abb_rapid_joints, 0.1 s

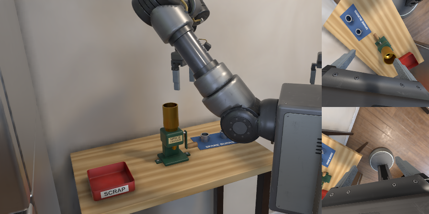R joints 152 -10 -132 93 -28 58 -157, 456 29 1113, 0 0 -100, 0 -100 0, 110. L joints 3 142 -2 111 -69 48 20, 342 519 1136, 0 0 -100, -99 14 0, 110. Torso joints 646. Camera -648 154 1436, 85 40 -35, 41 -91 -6
T_ROB_R: MoveAbsJ [151.7,-10.1,-132.0,92.6,-27.8,57.9,-157.0], vmax, fine, tool0;
T_ROB_R: g_MoveTo 110.0;
T_ROB_L: MoveAbsJ [3.1,141.6,-1.5,110.5,-69.0,48.4,19.9], vmax, fine, tool0;
T_ROB_L: g_MoveTo 110.0;
Set_torso [645.9];

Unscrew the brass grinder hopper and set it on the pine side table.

T_ROB_R: MoveAbsJ [151.7,-10.2,-132.0,92.5,-27.8,57.9,-157.0], vmax, fine, tool0;
T_ROB_L: MoveAbsJ [6.7,140.7,-4.9,112.0,-70.3,47.6,-13.2], vmax, fine, tool0;
